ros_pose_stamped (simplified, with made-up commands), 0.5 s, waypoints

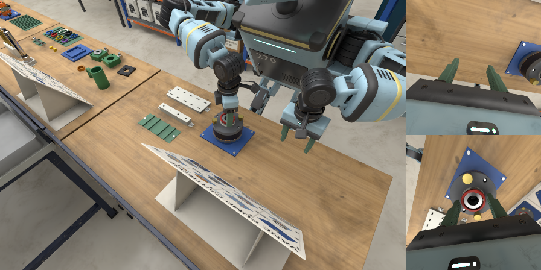R 470 -1 926, 0 0 -100, 70 72 0, 61. L 469 249 963, 1 1 -100, -1 -100 -1, 64. Base. Camera 939 324 1522, -45 -44 -77, -64 77 -7
right_pose: {position: {x: 0.4695, y: -0.0005, z: 0.9264}, orientation: {x: 0.375, y: 0.927, z: -0.001, w: 0.000}}
right_gripper: {position: 0.0606}
left_pose: {position: {x: 0.4694, y: 0.2486, z: 0.9626}, orientation: {x: -1.000, y: 0.005, z: -0.005, w: 0.004}}
left_gripper: {position: 0.0643}
base: {forward: 0.0000, left: 0.0000, turn_left: 0.000}

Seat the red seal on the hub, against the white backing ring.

right_pose: {position: {x: 0.4694, y: -0.0005, z: 0.9303}, orientation: {x: 0.375, y: 0.927, z: -0.001, w: 0.000}}
right_gripper: {position: 0.0598}
left_pose: {position: {x: 0.4693, y: 0.2488, z: 0.9625}, orientation: {x: -1.000, y: 0.005, z: -0.005, w: 0.004}}
base: {forward: -0.0001, left: 0.0000, turn_left: 0.000}
